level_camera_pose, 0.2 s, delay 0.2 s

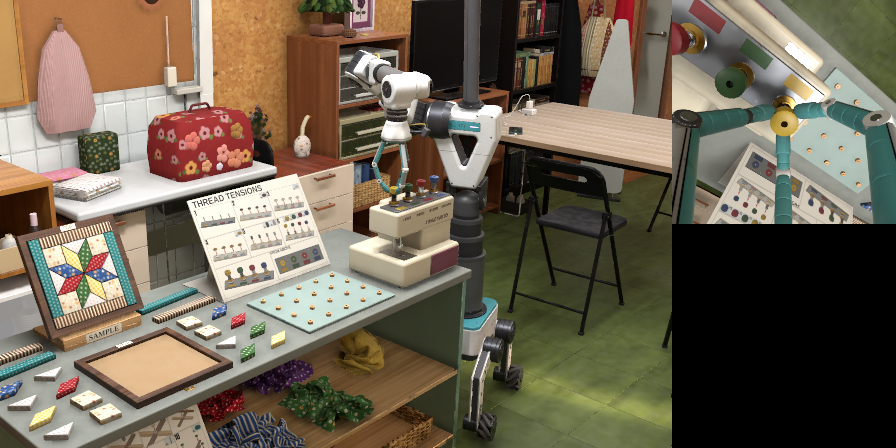R 174 676 2306, 0 100 0, -59 0 -81, 21, tips 0 -16 199, 15 8 198, -16 8 198. Base. Camera 1717, 0 32 95, 100 -1 0
R544669826500600500441500419021t500500500i500500500m500500500 B500500500

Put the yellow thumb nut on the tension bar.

R544669826500600500401500511006t499512496i484492494m516491494
